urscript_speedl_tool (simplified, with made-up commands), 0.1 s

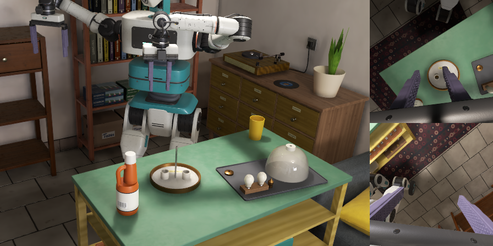R -554 540 1845, 0 100 0, -97 0 23, 128. L -69 585 1594, 0 100 0, 98 0 18, 53. Base. Camera 914, 2 42 91, 100 -5 0

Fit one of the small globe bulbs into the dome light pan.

right: speedl(in_tool([0.000, 0.000, 0.000, 0.00, 0.00, 0.00]), a=5)
right: rq_move(0)
left: speedl(in_tool([-0.146, 0.161, 0.094, -0.01, 0.01, -0.57]), a=5)
left: rq_move(150)
set_base([0.000, 0.000, 0.00])
